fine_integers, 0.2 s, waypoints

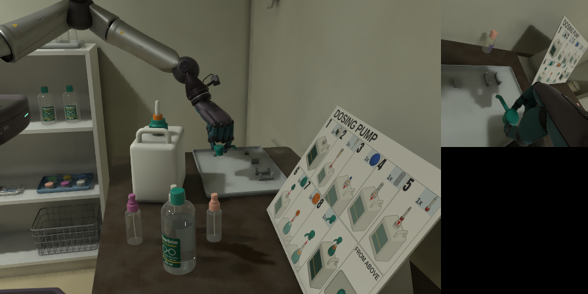R 679 86 95, 0 0 -100, 74 -67 0, 15, tips 15 25 124, 15 65 126, 7 45 63, -10 42 56, -22 41 51. Base. Camera 597 -959 475, 7 94 -34, 100 -8 1
67924,8615,9540,-28657,-12794,47,1497,1501,2469,12437,1492,6471,12560,690,4459,6309,-997,4179,5647,-2159,4116,5126,0,0,0

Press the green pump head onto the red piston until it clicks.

66904,8135,11513,-27065,-15979,41,42,1716,4896,11727,1906,4155,11719,690,4500,6287,-1050,4226,5610,-2117,4105,5121,-5,7,1
